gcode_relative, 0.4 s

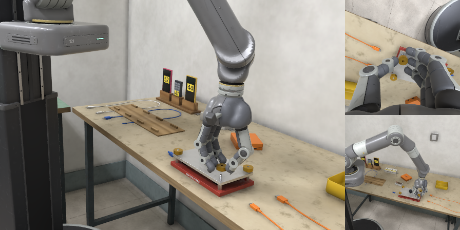R 632 -12 90, -1 0 -100, -99 16 1, 23, tips 0 -22 175, 30 16 177, 0 24 178, -30 16 177. Base. Camera 874 -800 458, -42 86 -30, 89 46 5

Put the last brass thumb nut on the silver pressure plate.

G91 G1 X0.0 Y-0.2 Z-3.4 A0.0 B0.0 C0.7 S8.0
